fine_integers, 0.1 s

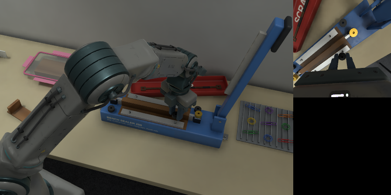R 512 -260 114, 0 -1 -100, -36 -93 1, 24. Base. Camera -138 -466 951, 60 29 -75, 45 -89 2
51171,-26040,11360,30778,-5737,25,2363,0,0,0

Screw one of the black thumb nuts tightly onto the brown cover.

51119,-26013,11116,30773,-5759,27,0,-1,0,0
